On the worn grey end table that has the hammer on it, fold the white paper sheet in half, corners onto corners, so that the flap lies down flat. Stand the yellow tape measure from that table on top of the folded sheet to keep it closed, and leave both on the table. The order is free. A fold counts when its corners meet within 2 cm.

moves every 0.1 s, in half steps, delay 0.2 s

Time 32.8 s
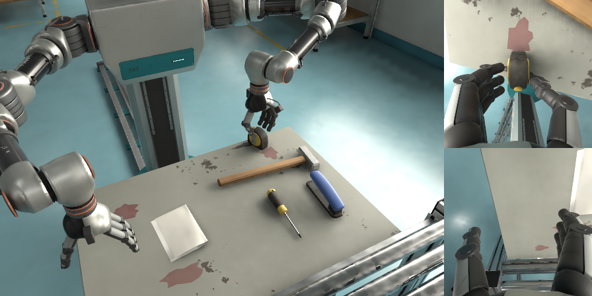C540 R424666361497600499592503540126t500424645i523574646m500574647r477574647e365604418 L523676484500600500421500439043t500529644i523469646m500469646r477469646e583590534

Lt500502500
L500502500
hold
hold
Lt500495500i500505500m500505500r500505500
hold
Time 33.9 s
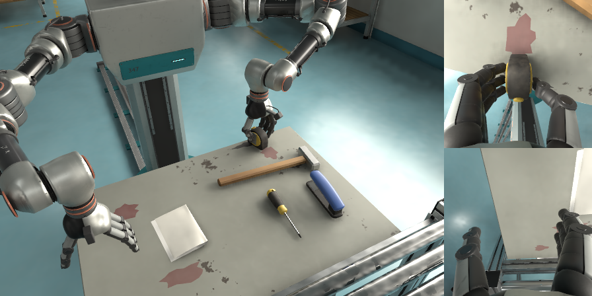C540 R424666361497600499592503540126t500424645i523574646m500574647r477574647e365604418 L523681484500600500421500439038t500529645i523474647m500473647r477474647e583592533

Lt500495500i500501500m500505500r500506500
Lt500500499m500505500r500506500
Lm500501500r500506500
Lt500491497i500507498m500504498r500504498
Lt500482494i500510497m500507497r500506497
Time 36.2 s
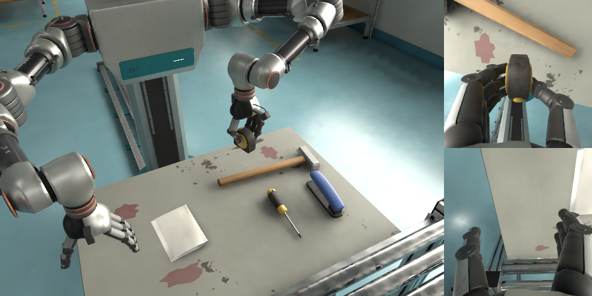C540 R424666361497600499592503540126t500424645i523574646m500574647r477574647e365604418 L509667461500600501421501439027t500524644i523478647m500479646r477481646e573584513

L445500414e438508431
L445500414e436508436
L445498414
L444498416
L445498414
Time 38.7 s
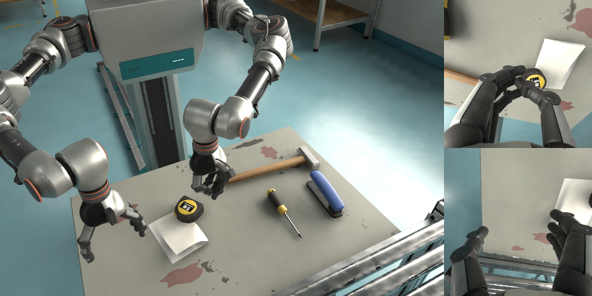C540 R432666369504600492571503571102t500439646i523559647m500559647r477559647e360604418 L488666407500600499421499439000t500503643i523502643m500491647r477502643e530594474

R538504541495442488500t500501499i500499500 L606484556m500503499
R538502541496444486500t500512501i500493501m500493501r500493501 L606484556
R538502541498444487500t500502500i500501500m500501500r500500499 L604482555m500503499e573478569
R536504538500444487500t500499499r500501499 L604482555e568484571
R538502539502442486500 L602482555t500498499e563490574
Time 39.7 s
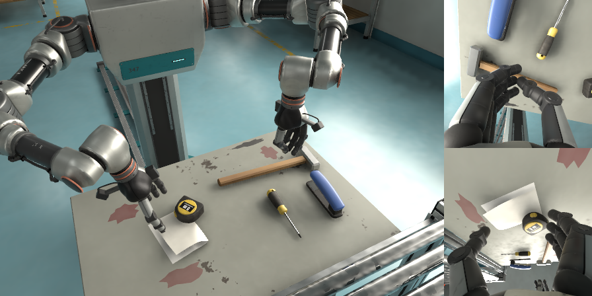C540 R453667392531595509469501595098t500442645i523557647m500557647r477557647e357613419 L541657437500600499421499439000t500507644i523497646m500492647r477497646e573586512

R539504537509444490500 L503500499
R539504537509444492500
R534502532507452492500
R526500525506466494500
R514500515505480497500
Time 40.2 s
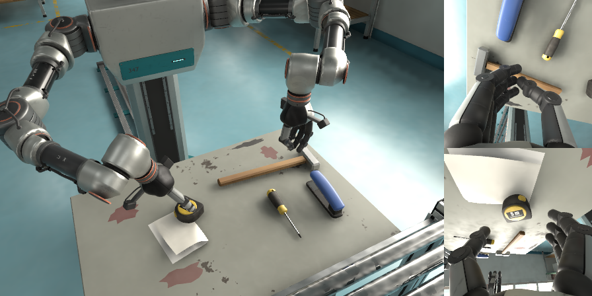C540 R463668403529590533425500566098t500442645i523557647m500557647r477557647e370618419 L544656438500600500421500439000t500507644i523497646m500492647r477497646e575586515

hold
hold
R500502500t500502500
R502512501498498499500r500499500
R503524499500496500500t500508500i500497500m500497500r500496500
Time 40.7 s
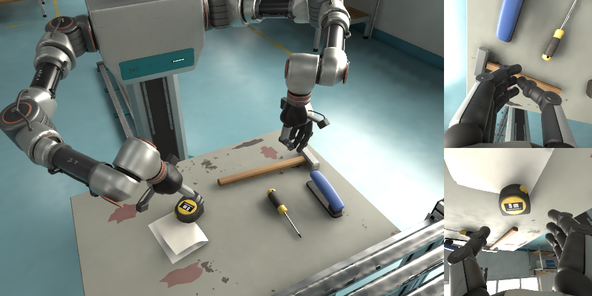C540 R466668406526588539417500556098t500442645i523557647m500557647r477557647e376620419 L544656438500600500421500439000t500507644i523497646m500492647r477497646e574586515

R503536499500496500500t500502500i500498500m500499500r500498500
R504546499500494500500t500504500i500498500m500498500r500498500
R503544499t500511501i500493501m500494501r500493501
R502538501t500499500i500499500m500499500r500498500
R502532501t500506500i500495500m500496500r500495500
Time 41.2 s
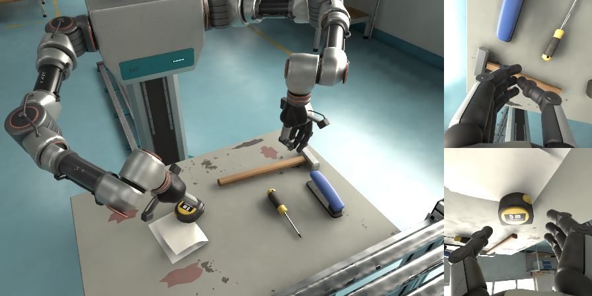C540 R467677406525588540414500552091t500447645i523555647m500555647r477555647e378623420 L544656438500600500421500439000t500507644i523497646m500492647r477497646e574586515

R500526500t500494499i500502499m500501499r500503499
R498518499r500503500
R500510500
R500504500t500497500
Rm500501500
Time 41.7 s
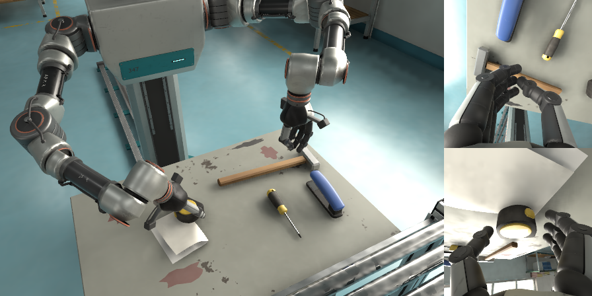C540 R467684406525588540415500552089t500446645i523553646m500553646r477554647e379627421 L544656438500600500421500439000t500507644i523497646m500492647r477497646e574586515

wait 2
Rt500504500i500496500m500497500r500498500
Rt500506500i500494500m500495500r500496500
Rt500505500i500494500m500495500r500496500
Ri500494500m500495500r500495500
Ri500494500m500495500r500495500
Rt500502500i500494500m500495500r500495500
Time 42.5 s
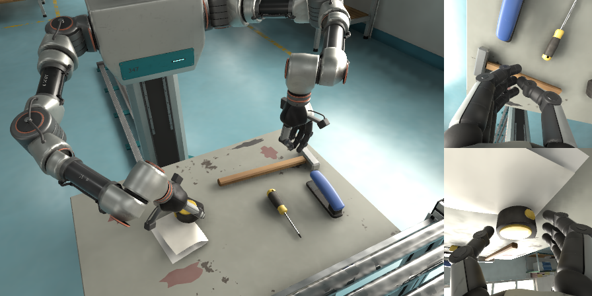C540 R467684406525588540415500552083t500449645i523548646m500549646r477551647e379627421 L544656438500600500421500439000t500507644i523497646m500492647r477497646e574586515

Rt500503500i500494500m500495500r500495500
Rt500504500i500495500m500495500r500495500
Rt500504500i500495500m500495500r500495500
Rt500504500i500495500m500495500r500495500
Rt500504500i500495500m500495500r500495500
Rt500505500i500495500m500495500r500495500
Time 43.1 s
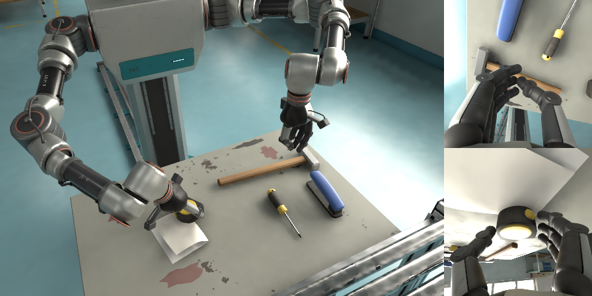C540 R467684406525588540415500552071t500452645i523539646m500542646r477543647e379627421 L544656438500600500421500439000t500507644i523497646m500492647r477497646e574586515

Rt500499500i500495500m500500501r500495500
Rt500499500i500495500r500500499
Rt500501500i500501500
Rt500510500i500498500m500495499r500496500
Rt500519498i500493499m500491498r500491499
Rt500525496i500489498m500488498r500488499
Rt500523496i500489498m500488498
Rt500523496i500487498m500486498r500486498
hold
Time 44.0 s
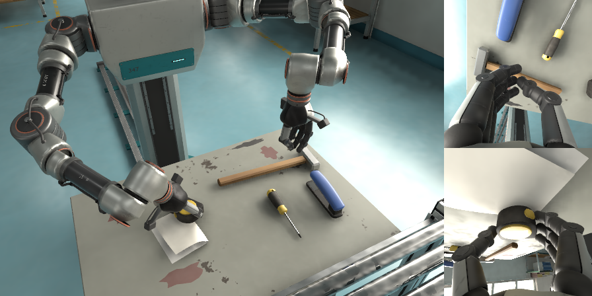C540 R467684406525588540415500552064t500457645i523533646m500538647r477537646e379627421 L544656438500600500421500439000t500507644i523497646m500492647r477497646e574586515

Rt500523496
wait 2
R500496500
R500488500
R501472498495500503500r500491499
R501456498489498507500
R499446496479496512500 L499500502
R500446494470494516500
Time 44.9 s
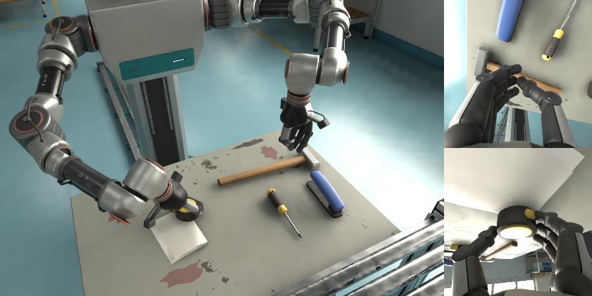C540 R467682406524589539415500552064t500457645i523533647m500538647r477534646e379625421 L544657438500600500421500439000t500507644i523497646m500492647r477497646e575586515

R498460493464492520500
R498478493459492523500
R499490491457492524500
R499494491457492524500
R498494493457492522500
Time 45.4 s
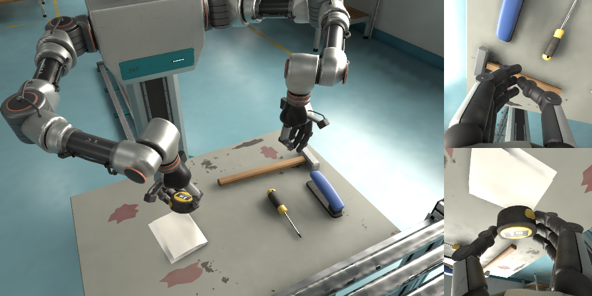C540 R466671404507599512412501547064t500457645i523533647m500539647r477534646e382611418 L544657438500600500421500439000t500507644i523497646m500492647r477497646e575586515

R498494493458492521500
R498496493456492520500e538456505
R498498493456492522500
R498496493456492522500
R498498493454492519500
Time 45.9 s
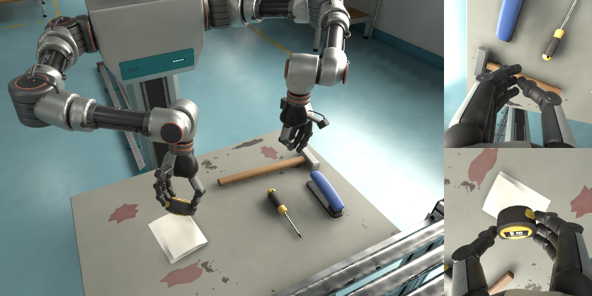C540 R465670400488595470408501540064t500457645i523533647m500539647r477534646e390600419 L544657438500600500421500439000t500507644i523497646m500492647r477497646e574586515

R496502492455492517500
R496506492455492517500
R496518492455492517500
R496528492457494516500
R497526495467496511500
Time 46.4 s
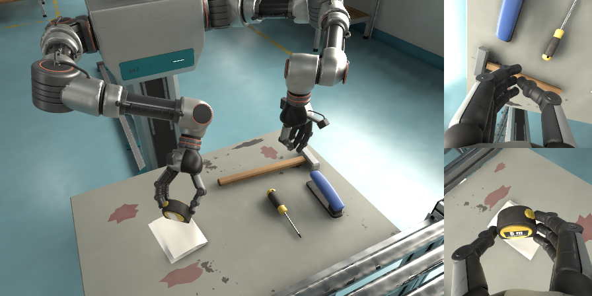C540 R464670397477570432405500532064t500457645i523533647m500539647r477534646e403594422 L544657438500600500421500439000t500507644i523497646m500492647r477497646e574586515

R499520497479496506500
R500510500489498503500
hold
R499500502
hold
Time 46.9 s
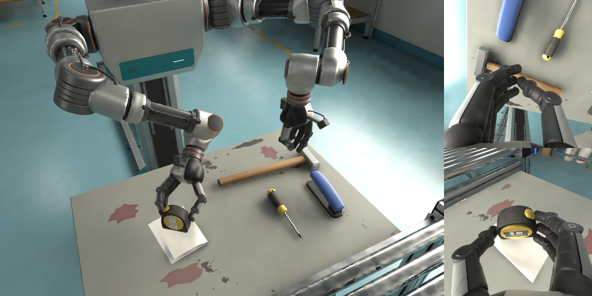C540 R463675395475547415404500528064t500457645i523533647m500539647r477534646e413598426 L544657438500600500421500439000t500507644i523497646m500492647r477497646e575586515

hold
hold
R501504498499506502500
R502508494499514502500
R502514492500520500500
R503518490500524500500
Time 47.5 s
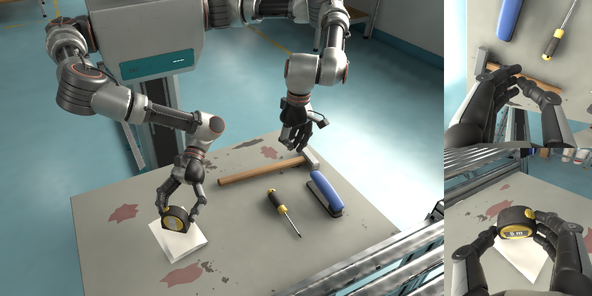C540 R463676394472547416405499531064t500457645i523533647m500539647r477534646e413599426 L544657438500600500421500439000t500507644i523497646m500492647r477497646e575586515

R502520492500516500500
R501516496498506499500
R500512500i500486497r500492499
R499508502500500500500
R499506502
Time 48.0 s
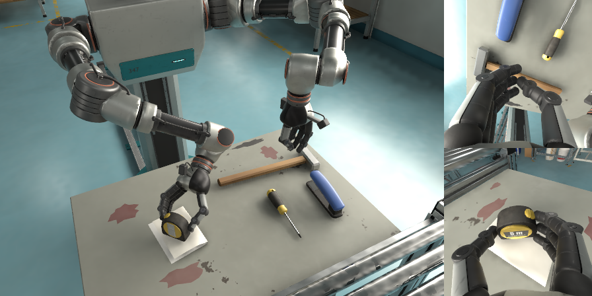C540 R463681393461547421410500544064t500457645i523533647m500539647r477534646e418606429 L544657438500600500421500439000t500507644i523497646m500492647r477497646e575586515

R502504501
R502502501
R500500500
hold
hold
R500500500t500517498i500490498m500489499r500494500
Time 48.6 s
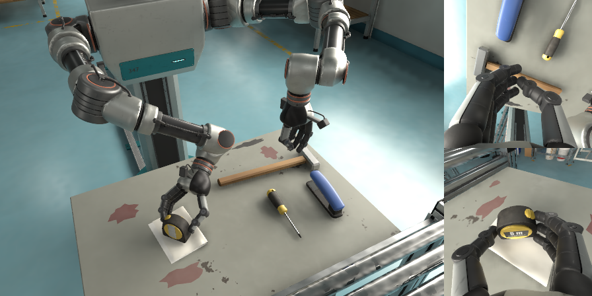C540 R463682393461547421410500544064t500457645i523533647m500539647r477534646e419607429 L544657438500600500421500439000t500507644i523497646m500492647r477497646e575586515

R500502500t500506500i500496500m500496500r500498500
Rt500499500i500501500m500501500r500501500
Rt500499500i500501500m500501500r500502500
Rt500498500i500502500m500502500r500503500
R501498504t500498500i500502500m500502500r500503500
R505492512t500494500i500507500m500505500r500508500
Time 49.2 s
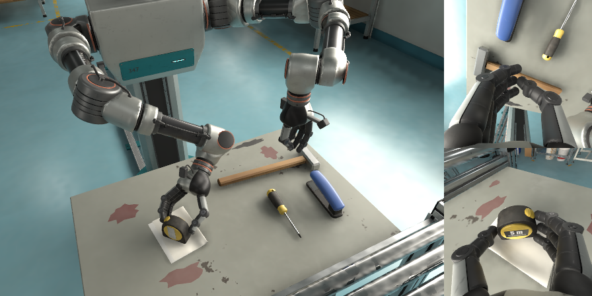C540 R463683392461547421410500544067t500456645i523535647m500540647r477535646e419607429 L544657438500600500421500439000t500507644i523497646m500492647r477497646e575586515

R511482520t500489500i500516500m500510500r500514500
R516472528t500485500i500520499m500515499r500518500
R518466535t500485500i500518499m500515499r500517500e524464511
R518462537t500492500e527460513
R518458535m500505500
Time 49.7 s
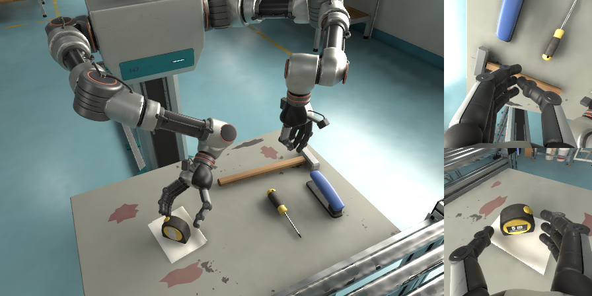C540 R465679397461547421410500544086t500446645i523549647m500550647r477549647e420605430 L544657438500600500421500439000t500507644i523497646m500492647r477497646e575586515

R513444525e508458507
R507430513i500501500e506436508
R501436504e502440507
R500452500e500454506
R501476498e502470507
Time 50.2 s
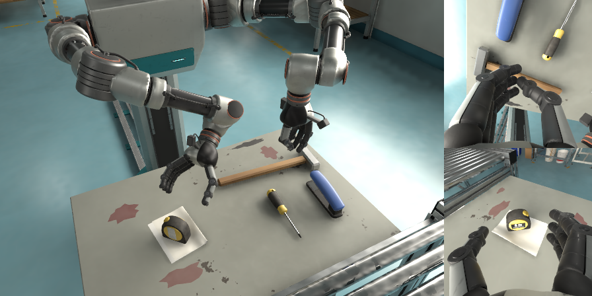C540 R469665404461547421410500544104t500439645i523559646m500560647r477559646e424592433 L544657438500600500421500439000t500507644i523497646m500492647r477497646e575586515

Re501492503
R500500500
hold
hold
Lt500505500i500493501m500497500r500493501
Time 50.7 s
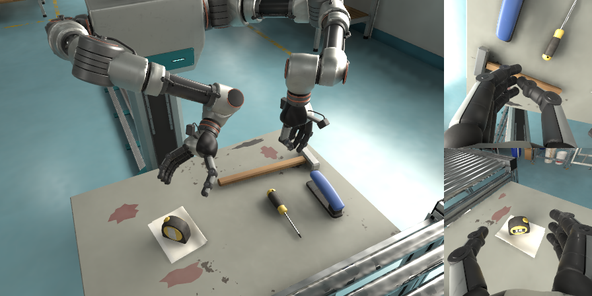C540 R469658405461547421410500544104t500438645i523560646m500560647r477559646e424586434 L544657438500600500421500439000t500507644i523497646m500492647r477497646e575586515

Lt500517501i500482501m500486500r500482501
Lt500524501i500479501m500480500r500478501
Lt500521500i500480500m500481500r500480500
Li500487500r500487500
hold
hold
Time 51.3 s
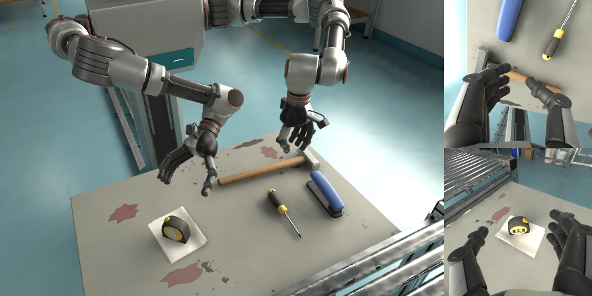C540 R469658405461547421410500544104t500438645i523560646m500560647r477559646e425586434 L544657438500600500421500439033t500525645i523477647m500475647r477477647e575586515

hold
hold
hold
hold
hold
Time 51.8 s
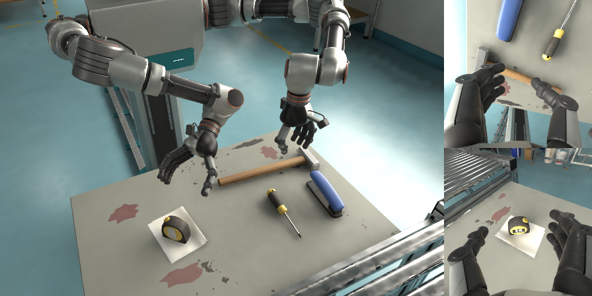C540 R469658405461547421410500544104t500438645i523560646m500560647r477559646e425586434 L544657438500600500421500439045t500532645i523470647m500469647r477470647e575586515

hold
hold
hold
hold
hold
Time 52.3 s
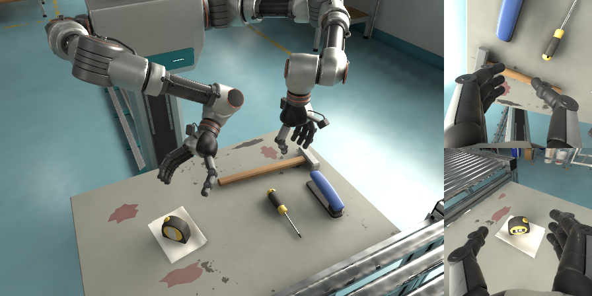C540 R469658405461547421410500544104t500438645i523560646m500560647r477559646e425586434 L544657438500600500421500439045t500532645i523470647m500469647r477470647e575586515

done
